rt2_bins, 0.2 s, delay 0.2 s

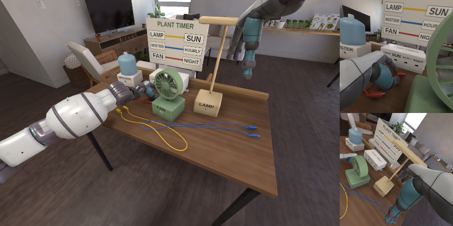R 672 -172 304, 0 0 -100, 100 0 0, 119, tips 21 -14 152, 30 130 154, 6 130 155. L 895 114 13, 26 -65 -72, -96 -19 -18, 0, tips 24 -61 148, 30 -102 155, 9 -54 93. Base. Camera 257 6 454, 75 5 -66, 7 -100 0

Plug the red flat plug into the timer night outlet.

0 128 128 128 128 128 128 0 128 128 128 128 128 128 128 128 128 129 127 129 121 131 135 239 128 126 127 128 128 128 128 128 128 128 128 128
